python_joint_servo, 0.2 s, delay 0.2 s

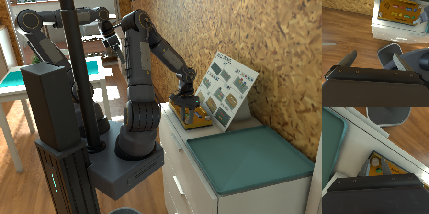R joints -58 48 -62 119 34 41 156, 385 -154 864, 0 0 -100, -4 100 0, 32. L joints 1 -15 13 111 -11 71 -19, 336 213 1123, 27 -15 -95, -50 -86 0, 110. Torso joints 487. Base. Camera -556 -875 1493, 66 62 -43, 66 -75 -7
right.servo_j([-1.012, 0.841, -1.089, 2.078, 0.592, 0.711, 2.720])
right.gripper.move(0.032)
left.servo_j([0.019, -0.268, 0.223, 1.931, -0.187, 1.247, -0.333])
left.gripper.move(0.110)
torso.move(0.487)
base.move(0.000, 0.000, 0.000)

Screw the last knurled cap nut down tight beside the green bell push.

right.servo_j([-1.009, 0.838, -1.089, 2.078, 0.586, 0.711, 2.714])
right.gripper.move(0.037)
